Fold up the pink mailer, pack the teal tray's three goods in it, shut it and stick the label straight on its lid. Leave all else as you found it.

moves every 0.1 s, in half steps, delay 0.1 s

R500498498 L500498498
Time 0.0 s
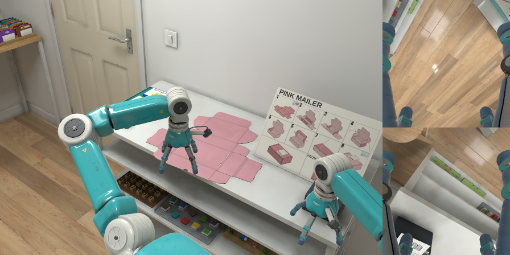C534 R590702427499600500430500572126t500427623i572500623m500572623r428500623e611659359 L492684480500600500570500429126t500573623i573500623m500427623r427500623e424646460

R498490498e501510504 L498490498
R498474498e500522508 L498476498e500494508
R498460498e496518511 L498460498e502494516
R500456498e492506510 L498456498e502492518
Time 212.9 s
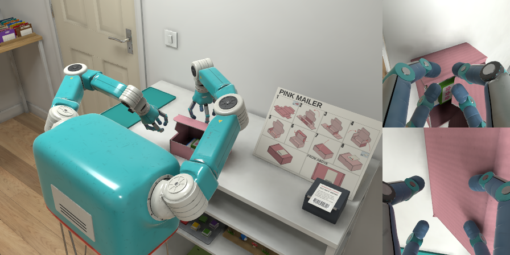C534 R516697564506599509402507479065t500461623i540500623m500539623r461500623e533647490 L472711570548583528474482595021t500517622i517500622m500483622r483500622e383668590

L544514541440518487500t500498501i499500501m500501501r501500501
L544516541440518489500t500498499i497500499m500503499r503500499
Ri501500500 L539516536444516488500t500501502i503500503m500497503r497500503
L533514529453514490500t500500501i500500501m500500501r500500501
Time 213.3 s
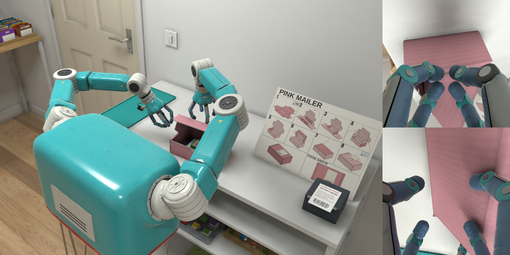C534 R516697564506599509402507479065t500461623i541500623m500539623r461500623e533647490 L480714578557580482489529595013t500514622i513500621m500487621r487500621e377674589

L520506516474508494500t500494497i492500496m500508496r508500496
Lt500499500i500500501m500500501r501500500
Ri500500499 Lt500495498i493500497m500507497r507500497
Ri500500499 L497498497500500500500t500501502i503500503m500497503r497500503
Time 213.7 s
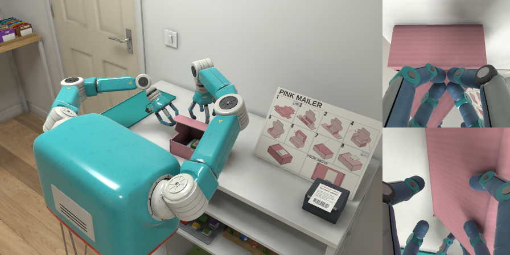C534 R516697564506599509402507479065t500461623i541500623m500539623r461500623e533647490 L485716582559571461497550586007t500511621i509500620m500491620r490500620e382682590

Ri499500500 Lt500499500i497500499m500503499r502500500
R495496497t500497500i503500500m500503500r497500500 L502500498t500502502i503500502m500497502r497500502
R479486490i503500501 L515508484500498500500
R461476480500496500500t500496500i505500501m500504500r496500500 L529518475500496500500
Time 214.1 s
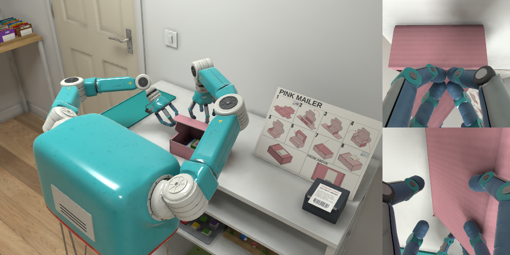C534 R516697564506599509402507479066t500460623i540500623m500540623r460500623e533647490 L485716582559571461497550586007t500511622i509500622m500491622r490500622e382682590

R453476474t500497500i506500500m500504500r496500500 L522524481r499500501
R452484470t500496500i505500500m500505500r496500500 L510526490
R456500471498500500500i505500500r497500500 L501518496
R468518475
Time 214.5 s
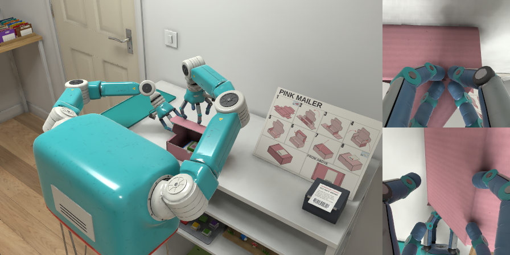C534 R507693559506599509403508478075t500456623i545500623m500544623r456500623e533643488 L490721578560570462495550586011t500512623i512500623m500488623r488500623e385685590

R483538488498500502500
R496550499r499500500 Lm500500501
R503552503503500497500
R508548508511500493500i498500500
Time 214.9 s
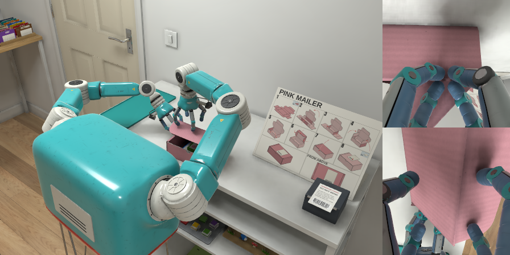C534 R502700555505600508403506478078t500454623i550500623m500546623r454500623e534645488 L490721578561570462495550586011t500512623i512500623m500488623r488500623e385685590

R510544510515500493500i496500500
R510540510518500490500i494500501m500497501
R505538505523500484500i493500501m500496501 Lm500501501
R499532496523500484500i494500501m500495501
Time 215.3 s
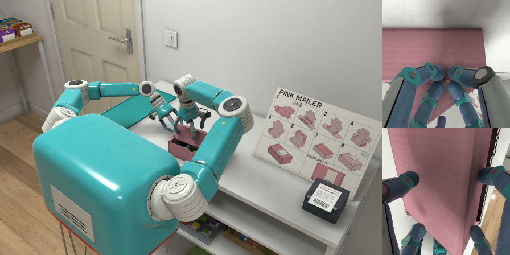C534 R503709557510598517403514478082t500454623i550500623m500550623r454500623e536648488 L490721578561570462495550586011t500512623i512500623m500488623r488500623e385685590

R495528489516500490500i494500500m500495501
R492526483505500497500 L498504498t500501500i502500500m500499500r499500500
R490524482489500507500m500495500 L489488507503500505500
R490520484475500516500r502500500 L482466512507500511500t500504500i504500500m500496500r496500500
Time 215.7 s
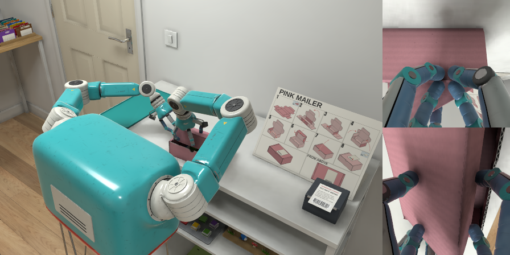C534 R502715554517595528405523481080t500454623i547500623m500548624r452500623e538647487 L490721578560570462495550586011t500512623i512500623m500488623r488500623e385685590

R493516489470500519500 L489440513512500518500t500505500i504500500m500495500r495500500
R496514493467500518500t500504500i495500499m500495499r506500500 L500432510516500525500m500496500r496500500
R499514496468500520500t500508500i491500499m500491499r512500500 L506436507516500525500t500504500i505500500m500495500r495500500
R502510498470498519500t500510499i489500499m500489499r516500499 L505446505513500520500t500503500
